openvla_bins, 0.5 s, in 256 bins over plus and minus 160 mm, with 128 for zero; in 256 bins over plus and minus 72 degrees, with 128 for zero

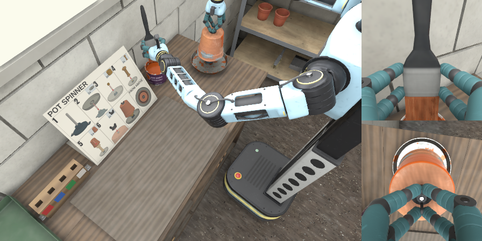R 153 -436 1098, 1 53 85, 90 37 -24, 0, tips 18 -7 130, 19 7 130, -19 7 131, -19 -7 131. L -138 -352 1083, -44 -61 66, 89 -38 24, 44, tips 19 30 131, 19 -30 131, -19 -30 130, -19 30 131. Base. Camera 935, -1 -53 -85

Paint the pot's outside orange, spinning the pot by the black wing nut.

128 128 128 128 128 128 0 128 128 128 128 128 128 128 128 128 128 128 128 128 128 128 128 128 128 67 128 128 128 128 128 128 128 128 128 128 128 128 128 128 128
